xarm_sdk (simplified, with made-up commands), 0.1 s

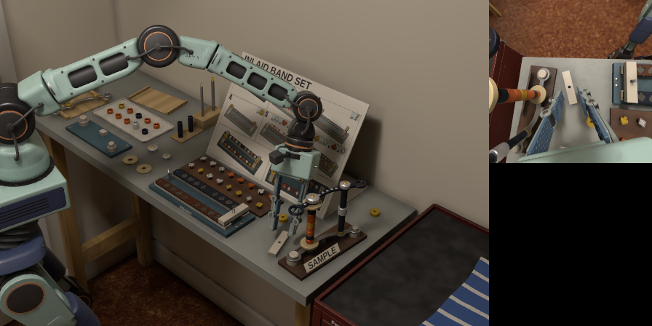R 503 -385 49, -34 -21 -92, -51 86 -1, 35. Base. Camera -276 -1412 1093, 45 69 -56, 84 -55 0
arm.set_servo_cartesian([503.3, -385.4, 48.6, -179.7, -23.6, -149.4])
arm.set_gripper_position(214)
base.move(0.0, 0.0, 0.0)

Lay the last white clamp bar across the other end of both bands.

arm.set_servo_cartesian([504.2, -385.9, 38.6, -179.7, -23.6, -149.5])
base.move(0.0, -0.1, 0.0)
